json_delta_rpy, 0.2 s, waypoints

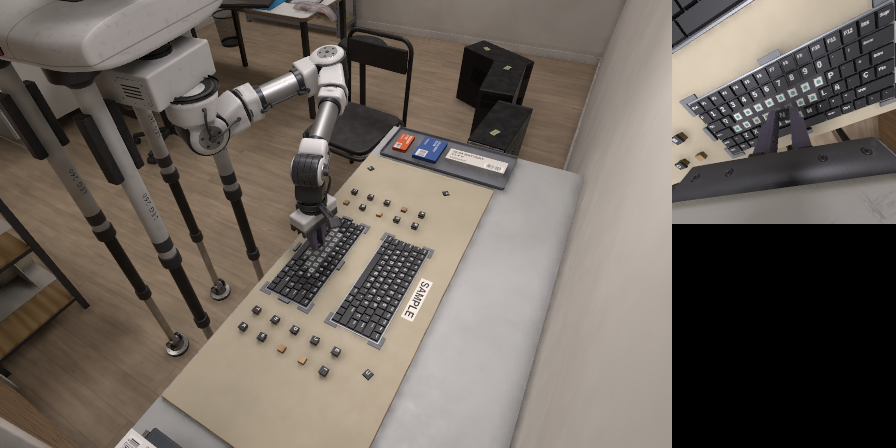R 554 -48 50, 1 0 -100, -30 -96 0, 17. Base. Camera 921 -640 807, -33 62 -71, 91 42 -5

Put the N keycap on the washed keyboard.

{"arm": {"position": {"x": -21.6, "y": -12.4, "z": -10.1}, "rotation": {"roll": -0.1, "pitch": 0.3, "yaw": 10.6}, "grip": 0.14}}
